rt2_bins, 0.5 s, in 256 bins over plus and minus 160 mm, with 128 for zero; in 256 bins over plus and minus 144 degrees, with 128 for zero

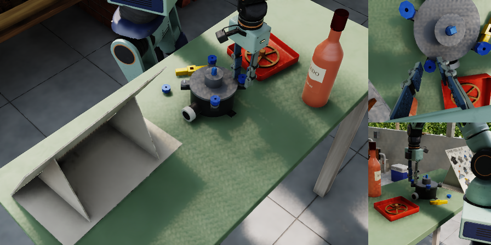R 414 -303 104, 0 -2 -100, -88 48 -1, 36. Camera 590 -1219 992, -23 60 -77, 93 36 0

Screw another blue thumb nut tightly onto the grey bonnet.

0 128 128 128 128 128 181 188
